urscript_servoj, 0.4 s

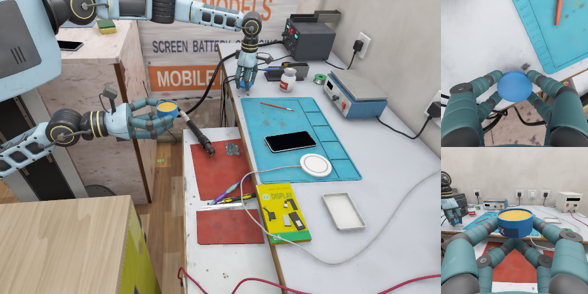R joints 8 -1 -54 107 -3 -25 99, 425 211 249, 61 79 -3, 79 -61 0, 39, tips 18 -26 130, 19 29 131, -19 5 130, -19 -4 130. L joints 3 79 -3 59 -99 84 -107, 350 680 115, 0 -1 -100, 22 -97 1, 34, tips 19 25 130, 19 -25 131, -19 -26 131, -19 26 131. Torso joints 640. Camera 835 -124 637, -43 59 -68, 79 62 4
servoj([0.1461, -0.0224, -0.9454, 1.8753, -0.0561, -0.4341, 1.7275]) # right
rq_move(165) # right
set_thumb([0.018, -0.026, 0.130]) # right
set_index([0.019, 0.029, 0.131]) # right
set_middle([-0.019, 0.005, 0.130]) # right
set_ring([-0.019, -0.004, 0.130]) # right
servoj([0.0487, 1.3729, -0.0562, 1.0259, -1.7304, 1.4612, -1.8714]) # left
rq_move(178) # left
set_thumb([0.019, 0.025, 0.130]) # left
set_index([0.019, -0.025, 0.131]) # left
set_middle([-0.019, -0.026, 0.131]) # left
set_ring([-0.019, 0.026, 0.131]) # left
set_torso([0.640])

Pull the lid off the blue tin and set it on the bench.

servoj([0.1469, -0.0232, -0.9455, 1.8734, -0.0562, -0.4333, 1.7272]) # right
rq_move(199) # right
set_thumb([0.018, 0.011, 0.112]) # right
set_index([0.018, -0.026, 0.089]) # right
set_middle([-0.019, -0.039, 0.082]) # right
set_ring([-0.019, 0.040, 0.082]) # right
servoj([0.1177, 1.3219, -0.1177, 0.9850, -1.7797, 1.4382, -1.8885]) # left
rq_move(176) # left
set_thumb([0.019, 0.027, 0.130]) # left
set_index([0.019, -0.027, 0.131]) # left
set_middle([-0.019, -0.028, 0.131]) # left
set_ring([-0.019, 0.028, 0.131]) # left
